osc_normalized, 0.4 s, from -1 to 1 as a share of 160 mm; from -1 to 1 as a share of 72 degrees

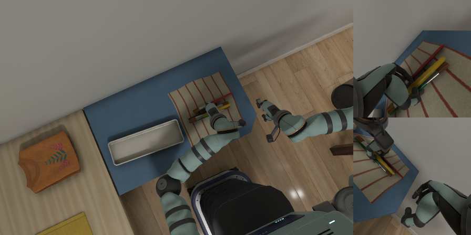R 466 -212 862, 5 0 -100, 100 0 5, 15, tips 14 20 90, 14 59 91, 5 36 62. L 553 -35 811, 5 0 -100, -100 -5 -5, 3, tips 14 -26 90, 16 -47 92, 6 -37 54. Base. Camera 425 177 1845, 16 -7 -99, -41 -91 0

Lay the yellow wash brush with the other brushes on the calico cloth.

[0.000, 0.000, 0.000, 0.000, 0.000, 0.000, 0.62, 0.000, 0.000, 0.000, 0.000, 0.000, 0.000, 0.000, 0.000, 0.000, 0.005, 0.009, 0.000, 0.000, 0.000, 0.000, 1.00, 0.001, -0.010, -0.004, 0.000, 0.000, 0.000, 0.000, -0.006, -0.006, 0.000, 0.000, 0.000]
